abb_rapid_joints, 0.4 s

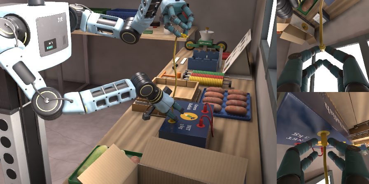R joints 41 13 -44 78 -128 56 75, 601 32 144, 40 61 -68, -79 61 8, 21, tips 18 -18 131, 19 19 131, -19 20 131, -19 -20 131. L joints 75 8 -33 81 -128 89 92, 623 -2 467, 53 -52 -67, 70 71 0, 9, tips 18 12 131, 19 -13 131, -19 -6 130, -19 6 130. Torso joints 766. Base. Camera 801 -989 635, -30 88 -37, 95 32 0
T_ROB_R: MoveAbsJ [40.9,13.0,-44.0,77.7,-128.1,56.2,74.7], vmax, fine, tool0;
T_ROB_R: g_MoveTo 20.8;
T_ROB_R: Set_thumb [18.3,-18.5,130.5];
T_ROB_R: Set_index [18.6,18.6,131.1];
T_ROB_R: Set_middle [-18.6,19.8,130.8];
T_ROB_R: Set_ring [-18.6,-19.8,130.8];
T_ROB_L: MoveAbsJ [74.6,8.4,-33.0,80.7,-127.6,89.3,92.3], vmax, fine, tool0;
T_ROB_L: g_MoveTo 8.6;
T_ROB_L: Set_thumb [18.4,11.6,131.0];
T_ROB_L: Set_index [18.6,-13.2,130.9];
T_ROB_L: Set_middle [-18.6,-6.1,130.2];
T_ROB_L: Set_ring [-18.6,6.1,130.2];
Set_torso [765.6];
Set_base [0.0,0.0,0.0];

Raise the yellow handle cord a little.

T_ROB_R: MoveAbsJ [45.0,10.2,-45.7,76.5,-132.1,58.4,77.8], vmax, fine, tool0;
T_ROB_R: g_MoveTo 21.1;
T_ROB_R: Set_thumb [18.2,-18.4,130.6];
T_ROB_R: Set_index [18.6,19.0,131.1];
T_ROB_R: Set_middle [-18.6,18.8,130.8];
T_ROB_R: Set_ring [-18.6,-18.8,130.8];
T_ROB_L: g_MoveTo 0.0;
T_ROB_L: Set_thumb [18.5,6.1,129.1];
T_ROB_L: Set_index [19.6,-4.2,127.1];
T_ROB_L: Set_middle [-18.6,-0.5,128.0];
T_ROB_L: Set_ring [-18.6,0.4,128.0];
